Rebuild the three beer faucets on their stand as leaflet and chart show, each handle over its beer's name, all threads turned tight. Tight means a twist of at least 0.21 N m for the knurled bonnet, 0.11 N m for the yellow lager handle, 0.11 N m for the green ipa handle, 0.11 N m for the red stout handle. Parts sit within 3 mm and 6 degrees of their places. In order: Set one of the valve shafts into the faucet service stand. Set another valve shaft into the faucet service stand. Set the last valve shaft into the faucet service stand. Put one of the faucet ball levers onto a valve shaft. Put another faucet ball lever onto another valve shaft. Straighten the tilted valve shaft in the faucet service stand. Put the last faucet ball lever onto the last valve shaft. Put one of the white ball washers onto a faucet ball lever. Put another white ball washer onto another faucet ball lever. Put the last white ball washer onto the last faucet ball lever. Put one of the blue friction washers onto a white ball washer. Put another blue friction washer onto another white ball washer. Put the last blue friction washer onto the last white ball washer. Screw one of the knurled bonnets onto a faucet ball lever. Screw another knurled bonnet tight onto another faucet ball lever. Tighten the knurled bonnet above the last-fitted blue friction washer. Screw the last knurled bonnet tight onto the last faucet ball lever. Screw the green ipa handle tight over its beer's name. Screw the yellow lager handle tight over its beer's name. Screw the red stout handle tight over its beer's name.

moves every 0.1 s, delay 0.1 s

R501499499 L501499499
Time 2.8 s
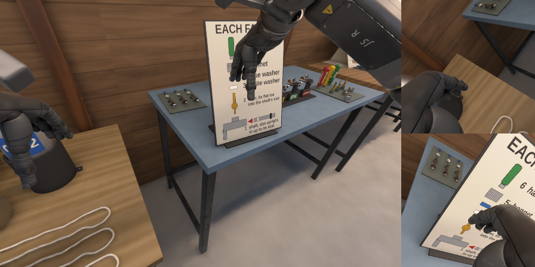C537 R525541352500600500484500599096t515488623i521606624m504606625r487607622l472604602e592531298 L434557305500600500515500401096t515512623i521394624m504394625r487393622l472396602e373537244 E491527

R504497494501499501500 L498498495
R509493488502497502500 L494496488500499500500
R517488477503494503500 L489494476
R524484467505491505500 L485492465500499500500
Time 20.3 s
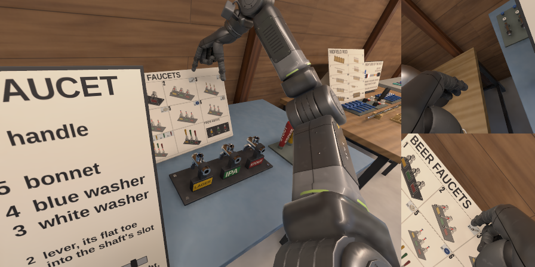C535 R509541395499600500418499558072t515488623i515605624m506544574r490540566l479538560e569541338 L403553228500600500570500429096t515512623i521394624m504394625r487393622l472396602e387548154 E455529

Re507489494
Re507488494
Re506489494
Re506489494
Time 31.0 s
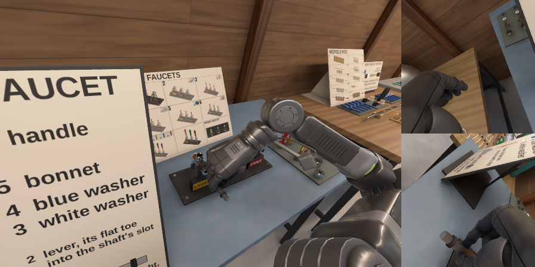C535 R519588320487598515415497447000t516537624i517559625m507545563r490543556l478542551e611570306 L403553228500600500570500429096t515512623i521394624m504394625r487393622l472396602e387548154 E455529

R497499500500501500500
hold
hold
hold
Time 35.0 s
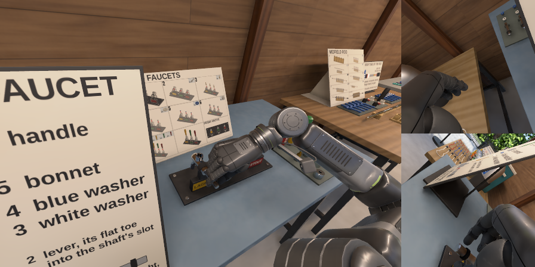C535 R519588321464593505419471449014t516527625i516568626m507543574r490540565l478539559e614576298 L403553228500600500570500429096t515512623i521394624m504394625r487393622l472396602e387548154 E455529

R514501489
R513502498499500500500
R511503505
R504502510
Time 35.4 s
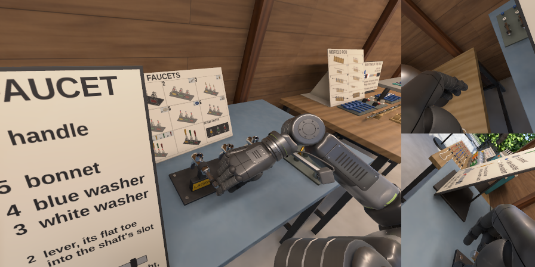C535 R525589317463593505419471449014t516527625i516568626m507543574r490540566l478539559e616581290 L403553228500600500570500429096t515512623i521394624m504394625r487393622l472396602e387548155 E455529

R497501514
R490500518
R488499520
R488499519
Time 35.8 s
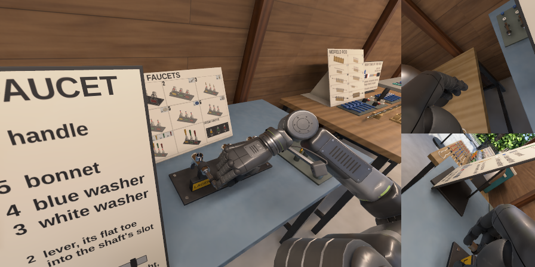C535 R523589323464593505419471449014t516527625i516568626m507543574r490540566l478539559e616579292 L403553228500600500570500429096t515512623i521394624m504394625r487393622l472396602e387548155 E455529

R491499515i499500500
R494500510
hold
R500499498
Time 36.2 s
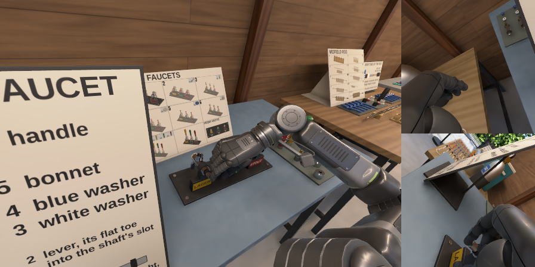C535 R520589328464593504419471449014t516527625i515568626m507543574r490540566l478539559e614576298 L403553228500600500570500429096t515512623i521394624m504394625r487393622l472396602e387548154 E455529

R503499494
Ri500499500
hold
hold
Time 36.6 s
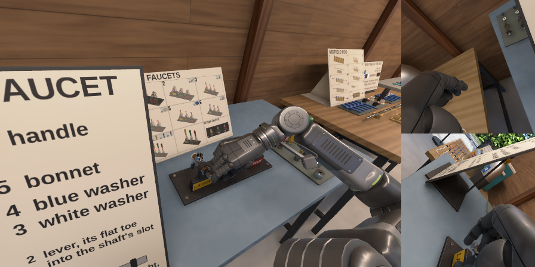C535 R521589327464593505419471449014t516527625i515568626m507543574r490540566l478539559e614576297 L403553228500600500570500429096t515512623i521394624m504394625r487393622l472396602e387548154 E455529

hold
R501491496e499505500
R502481492t499501500i500499500
R494470488501500499500
R481466488502499499500
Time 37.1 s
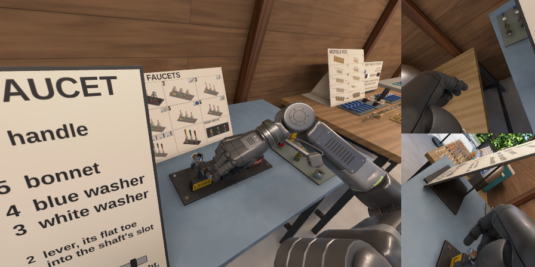C535 R522585325463593505419471450013t515527625i515567626m507543574r490540566l478539559e614578297 L403553228500600500570500429096t515512623i521394624m504394625r487393622l472396602e387548154 E455529

R463470491502498499500
R450478497502498499500
R443488502502498498500
R442494506503498499500
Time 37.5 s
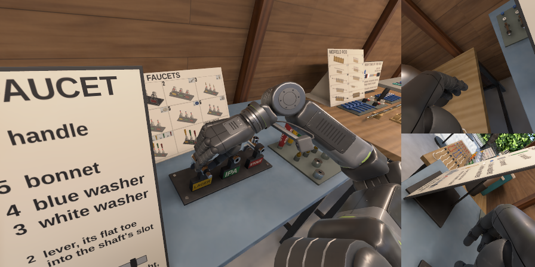C535 R507574322465594507419474447012t515527625i515566626m507543574r490540566l478539559e609569310 L403553228500600500570500429096t515512623i521394624m504394625r487393622l472396602e387548154 E455529

R441499508503497499500
R441503509503497499500
R442506511504498499500
R443508512504498500500e453476529
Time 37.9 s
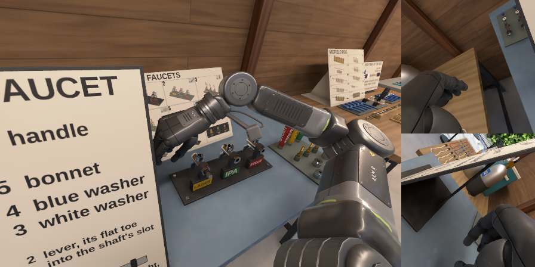C535 R484574325468594509421478443012t515527625i515566626m507543574r490540566l478539559e593555327 L403553228500600500570500429096t515512623i521394624m504394625r487393622l472396602e387548154 E455529

R443510512504498500500e452476525
R444512513504499500500
R444512513504500500500
R445513513504500500500
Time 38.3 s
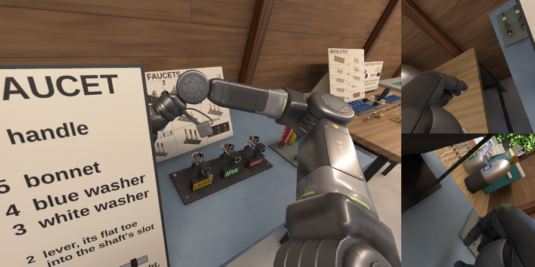C535 R462578329469594513422482440012t515527625i515566626m507543574r490540566l478539559e573545337 L404552228500600500570500429096t515512623i521394624m504394625r487393622l472396602e387548154 E455529

R444513512505501500500
R445513512505502500500e446491508
R444512511505503500500e445490503
R444510509505504501500e446492500
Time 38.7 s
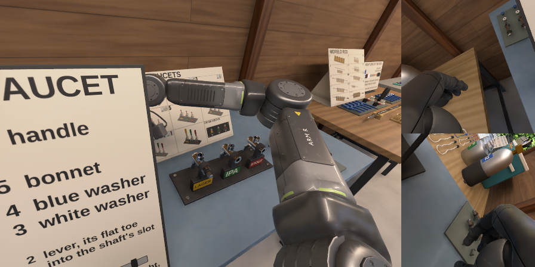C535 R440583333470594518421486440012t515527625i515566626m507543574r490540566l478539559e552541342 L404552228500600500570500429096t515512623i521394624m504394625r487393622l472396602e387548154 E455529

R444508506506505501500e445492496
R443505504506506501500e445492492
R442502501506507501500e444490487
R443503498505508501500e444492483
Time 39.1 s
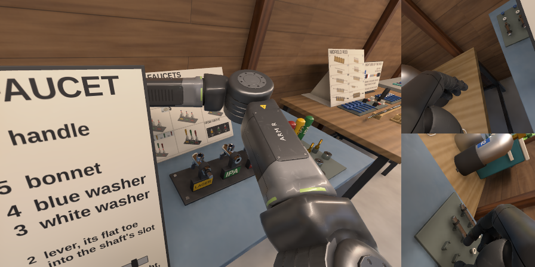C535 R417586335471592526418490444012t515527625i515566626m507543574r490540566l478539559e530538341 L404553228500600500570500429096t515512623i521394624m504394625r487393622l472396602e388548154 E455529

R444505495505508502500e443496480
R449511493505507501500e449500478
R464521494504505501500e461506483
R480526498503503501500e477509490
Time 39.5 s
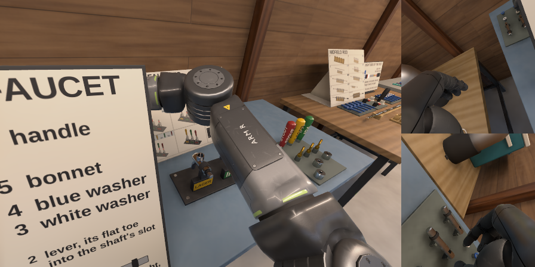C535 R395590333473590533413492452012t515527625i515566626m507543574r490540566l478539559e508536334 L404553228500600500570500429096t515512623i521394624m504394625r487393622l472396602e388548154 E455529

R494519502
R500508502
hold
hold
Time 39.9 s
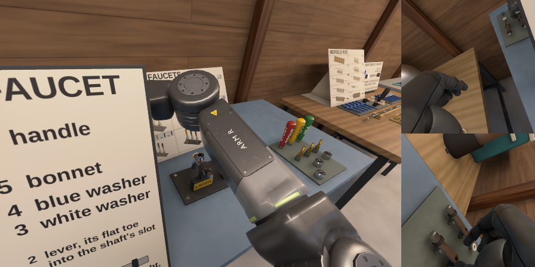C535 R392596332473590535412492453012t515527625i515566626m507543574r490540566l478539559e501539331 L404552228500600500570500429096t515512623i521394624m504394625r487393622l472396602e388548154 E455529

hold
hold
hold
R503498501
hold
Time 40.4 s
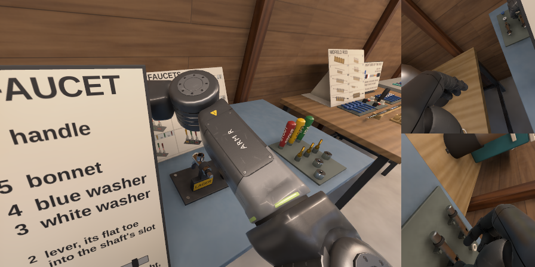C535 R392596332473590536412492453012t515527625i515566626m507543574r490540566l478539559e501539331 L404553228500600500570500429096t515512623i521394624m504394625r487393622l472396602e388548154 E455529

R503498501
hold
hold
hold
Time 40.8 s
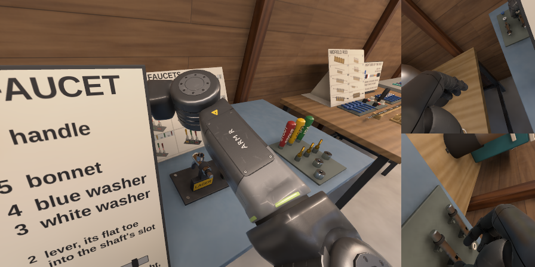C535 R392596333473590536412492453012t515527625i515566626m507543574r490540566l478539559e502538331 L404553228500600500570500429096t515512623i521394624m504394625r487393622l472396602e388548154 E455529

R500504499
R499510498500501500500
R499514498
R500514499
R501513500
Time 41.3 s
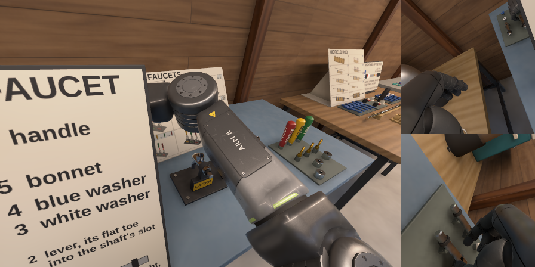C535 R392600332474590536412492454012t515527625i515566626m507543574r490540566l478539559e501540331 L404553228500600500570500429096t515512623i521394624m504394625r487393622l472396602e388548154 E455529

R502511500
hold
hold
R501499500
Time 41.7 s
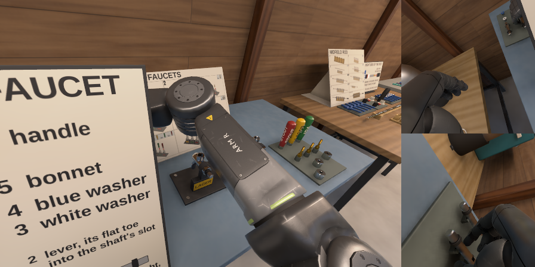C535 R392604332474590536412492454012t515527625i515566626m507543574r490540566l478539559e500542331 L404553228500600500570500429096t515512623i521394624m504394625r487393622l472396602e388548154 E455529

Rt500503500i500496500
Rt500505500i500494500
Rt500505500i500494500
Rt500505500i501494500
Rt500505500i500498500
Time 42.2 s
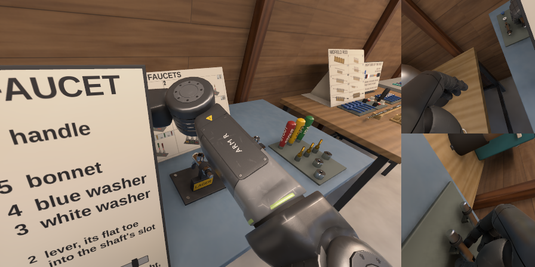C535 R391604332474590536412492454006t515532625i515562626m507543574r490540566l478539559e500542331 L404553228500600500570500429096t515512623i521394624m504394625r487393622l472396602e388548154 E455529

Rt500505500i500499499
Rt500505500
Rt500501499i500496499
Rt501505498i502490498r500500499
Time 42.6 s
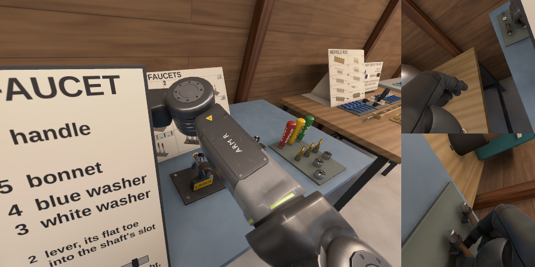C535 R391604332474590536412492454001t515537625i515562626m507543574r490540566l478539559e500542331 L404553228500600500570500429096t515512623i521394624m504394625r487393622l472396602e388548154 E455529

Rt501510496i503485496m500500497r500500497l501500497
Rt501514495i503482494
Ri502484494m500500497r500500497
Rm500500497r500500497l501500498
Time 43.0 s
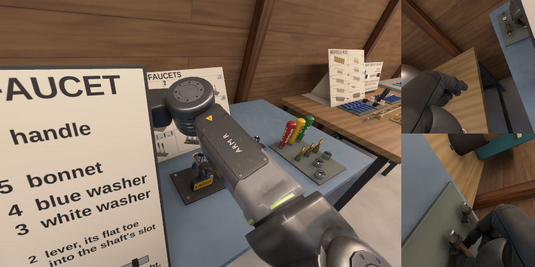C535 R391604332474590536412492454000t515538624i516559626m507543572r490540563l479539557e500542331 L404553228500600500570500429096t515512623i521394624m504394625r487393622l472396602e388548154 E455529

Rm500500497l501501498
Rm500500497r500500497l500500498
Rm500500497l500500498
R502494500m500500497r500501497l500500498
R502486501
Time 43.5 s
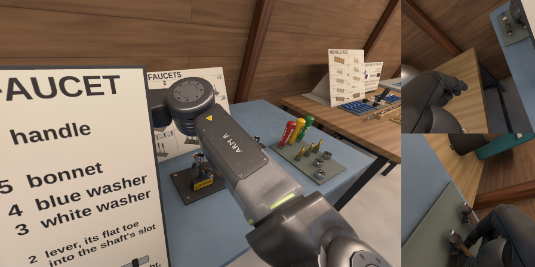C535 R391604332474590536412492454000t515538624i516559626m507544567r490540559l479540554e500542331 L404553228500600500570500429096t515512623i521394624m504394625r487393622l472396602e388548154 E455529

R507474501m500500497l500501498e506488501
R515465502499499501500e518483505
R528462504498498501500m500501498r500501499l500501499e531483511
R542466506497496501500e543486516
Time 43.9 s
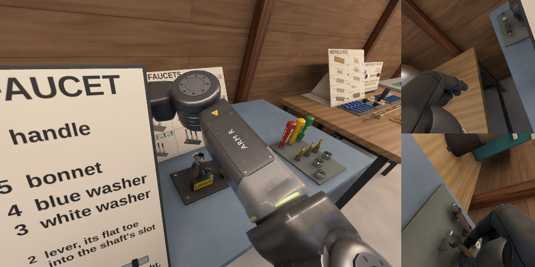C535 R394596333473590535412492454000t515537624i516559626m507544564r490541557l479541551e504538332 L404553228500600500570500429096t515512623i521394624m504394625r487393622l472396602e388548154 E455529

R551472507496496501500
R556476506496495502500t502514495r499501499l500501500
R557480506496495502500
R558482505496495502500
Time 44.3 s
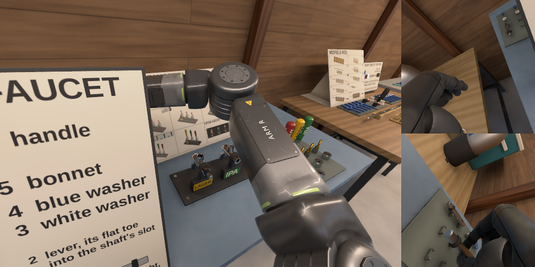C535 R411585335470590530415488449000t515537624i516559626m507545563r490542556l478541551e523534339 L404553228500600500570500429096t515512623i521394624m504394625r487393622l472396602e388548154 E455529

R558484504496496501500e558506506
R560485503496496501500
R560485502496496501500
R560487501496496501500
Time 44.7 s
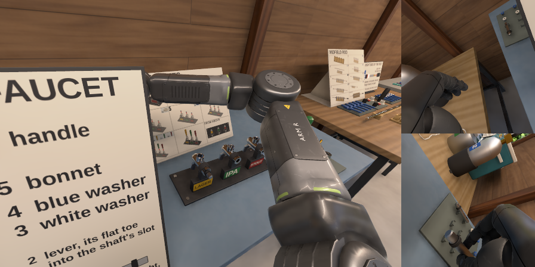C535 R434579337465591524418483445000t515537624i516559626m507545563r490542556l478542551e546537342 L404553228500600500570500429096t515512623i521394624m504394625r487393622l472396602e388548154 E455529

R559488501497496501500
R559488500497496501500
R559489500497496500500
R559490499497496500500
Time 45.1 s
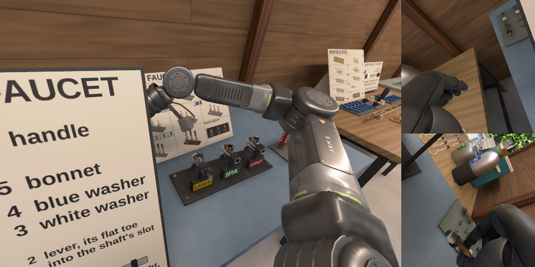C535 R457574338462591519421479442000t515537624i516559626m507545563r490542556l478542551e569544339 L403553228500600500570500429096t515512623i521394624m504394625r487393622l472396602e387548154 E455529

R560490498498497500500
R560491498498497500500
R559492498
R559493497498498499500
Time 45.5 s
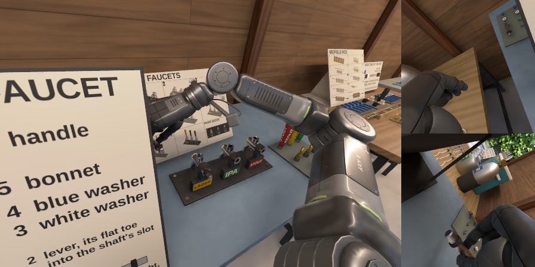C535 R479570337461591515424477439000t515537624i516559626m507545563r490542556l478542551e587552331 L403553228500600500570500429096t515512623i521394624m504394625r487393622l472396602e387548154 E455529

R558493496499498499500
R559494497499498499500e529524471
R559495497e525527472 Le498501503
R559497497500499498500e520528472
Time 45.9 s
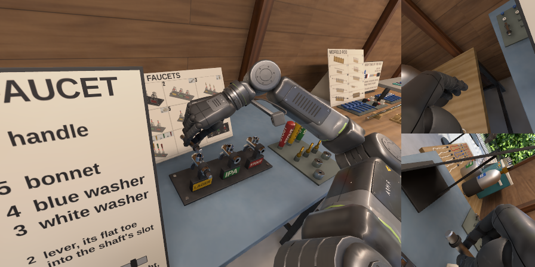C535 R503568336460591513426476438000t515537624i516559626m507545563r490542556l478542551e602560319 L403553228500600500570500429096t515512623i521394624m504394625r487393622l472396602e387548154 E455529

R558497496501500497500
R558499496502500497500
R558504496502501496500
R557505497503502496500
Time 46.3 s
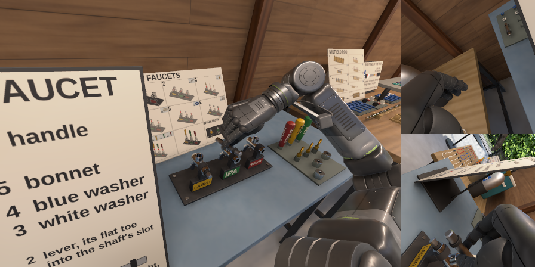C535 R526567335462591514425479437000t515537624i516559626m507545563r490542556l478542551e609571308 L403553228500600500570500429096t515512623i521394624m504394625r487393622l472396602e387548154 E455529

R557508497503503495500
R557511498504504495500
R555517501505504494500e512511466
R552523504506505493500e515500460
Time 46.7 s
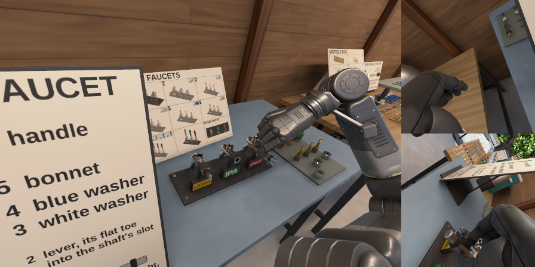C535 R549571334467592520422485439000t515537624i516559626m507545563r490542556l478542551e614579296 L403553228500600500570500429096t515512623i521394624m504394625r487393622l472396602e387548154 E455529

R543529511507506492500e516488459
R529535520508506492500e513482467
R514533528507505493500e508484485
R499524531504503495500
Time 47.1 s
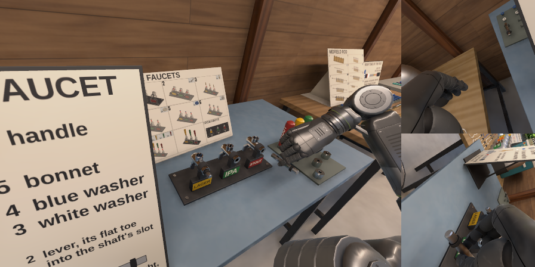C535 R566582339477592531417498444000t515537624i516559626m507545563r490542556l478542551e620577281 L403552228500600500570500429096t515512623i521394624m504394625r487393622l472396602e387548154 E455529

R491511526502502497500
hold
R498500503
hold
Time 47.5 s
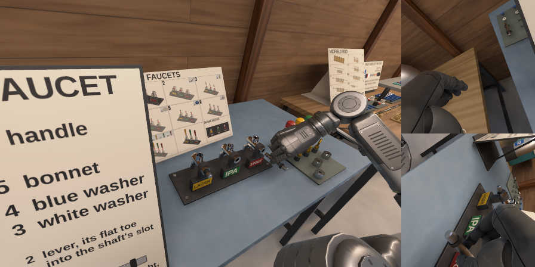C535 R566588348482592535415504447000t515537624i516559626m507545563r490542556l478542551e620573283 L403552228500600500570500429096t515512623i521394624m504394625r487393622l472396602e387548154 E455529

R499498500
hold
R497498502501500500500
R496497503501501501500
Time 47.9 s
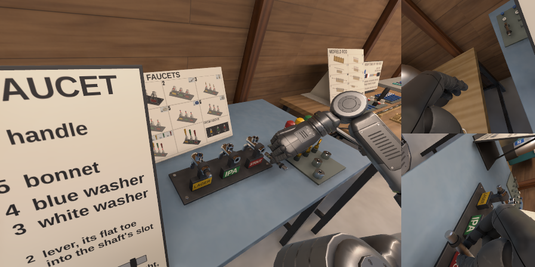C535 R566588348482592535415504447000t515537624i516559626m507545563r490542556l478542551e620573284 L404552228500600500570500429096t515512623i521394624m504394625r487393622l472396602e387548154 E455529

R496497504
R496498504
R496499505
R495499506
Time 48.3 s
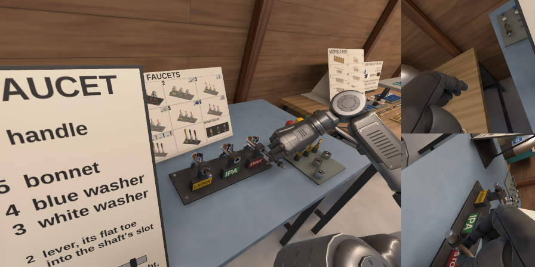C535 R565588350481591536415503448000t515537624i516559626m507545563r490542556l478542551e620573285 L404552228500600500570500429096t515512623i521394624m504394625r487393622l472396602e387548154 E455529

R495499507
R495499506
R497499504
hold
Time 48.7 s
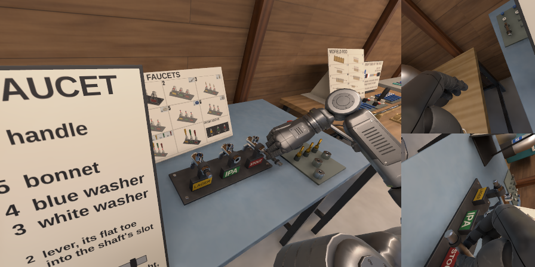C535 R564588352482591536415503448000t515537624i516559626m507545563r490542556l478542551e619572287 L404552228500600500570500429096t515512623i521394624m504394625r487393622l472396602e387548154 E455529

hold
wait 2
R498499500
R497499500
R497499499
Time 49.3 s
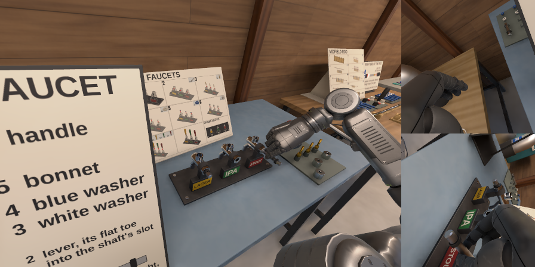C535 R564588352482591536415503448000t515537624i516559626m507545563r490542556l478542551e619572287 L403552228500600500570500429096t515512623i521394624m504394625r487393622l472396602e387548154 E455529

hold
hold
hold
R496499504
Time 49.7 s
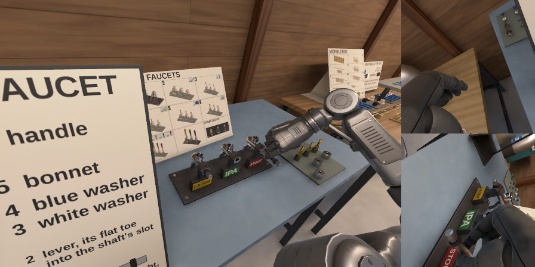C535 R563588352482591536415503448000t516537624i516559626m507545563r490542556l478542551e619572287 L403552228500600500570500429096t515512623i521394624m504394625r487393622l472396602e387548154 E455529

R494499507
R493499509
R494499508t500510496i502489496
R496499505t500504499i501496499
